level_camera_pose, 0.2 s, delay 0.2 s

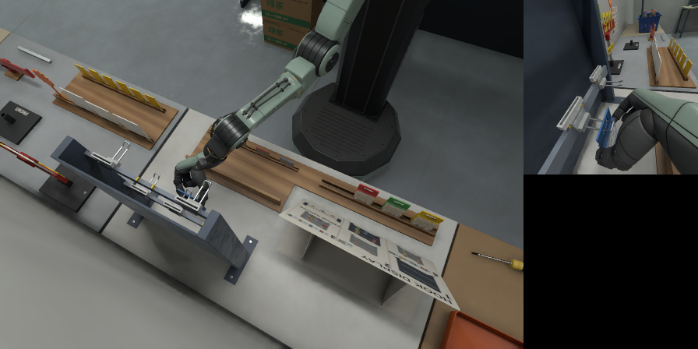R -280 872 311, -14 75 -65, -85 24 46, 35, tips 21 19 149, 20 93 150, 8 54 76, -13 51 67. Base. Camera 997, -8 91 40, 100 8 0
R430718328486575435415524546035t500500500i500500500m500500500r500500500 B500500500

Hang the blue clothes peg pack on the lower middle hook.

R428719324485575435415524546020t501510499i501490499
